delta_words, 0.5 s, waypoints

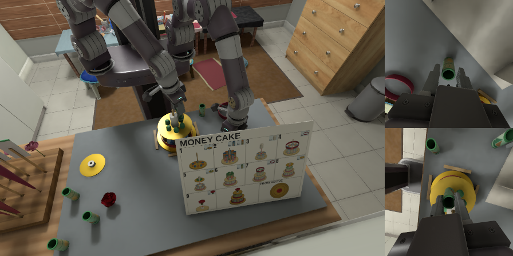R -69 549 502, 14 98 10, 58 0 -81, 26. L 138 641 417, -1 100 -1, -73 -1 -68, 38. Base. Camera 725, -2 81 59, 100 3 0

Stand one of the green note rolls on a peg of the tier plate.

R down 17 open 10 L down 6 tipaway 0 close 9 B500500500
